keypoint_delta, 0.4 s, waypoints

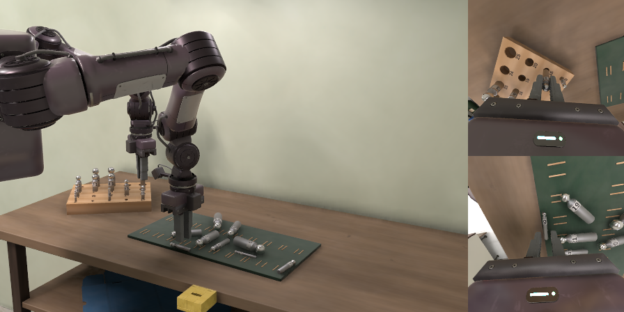R -117 540 1274, 0 100 0, 56 0 83, 19. L -273 494 1627, 0 100 0, 54 0 -84, 14. Base. Camera 586, 0 25 97, 100 -2 0

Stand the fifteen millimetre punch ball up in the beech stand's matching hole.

R499509500 L501510499492500511506500488 B500500500
